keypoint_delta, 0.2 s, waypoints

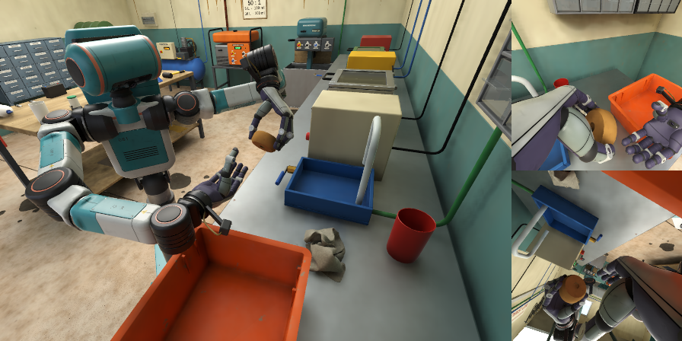R -55 312 497, 47 -57 67, 9 79 60, 92, tips 14 -6 122, 21 101 120, 4 101 123, -13 102 119, -28 99 100. L 14 286 558, -42 80 -42, -82 -14 55, 61, tips 15 -7 123, 21 -82 123, 4 -84 123, -12 -77 120, -28 -76 107. Camera 596, -3 56 83, 100 4 0

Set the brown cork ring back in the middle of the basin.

R494501500500495497500503503t500500500i500500500m500500500r500500500l500500500 L522511508533522510512517533t497477495i500519498m500511498r500503499l500500500
